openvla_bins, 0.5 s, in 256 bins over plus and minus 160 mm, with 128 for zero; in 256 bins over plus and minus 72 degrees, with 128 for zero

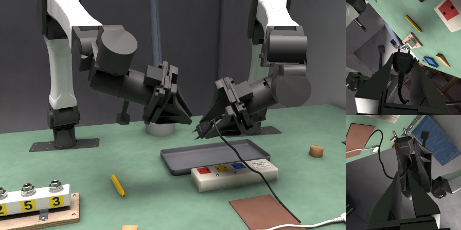R 27 5 623, 93 27 25, 6 -78 62, 15. L 75 29 669, -90 40 19, 25 82 -52, 34. Camera 385, 0 -95 -32

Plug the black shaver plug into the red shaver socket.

66 142 126 108 138 172 52 125 131 133 148 123 91 82
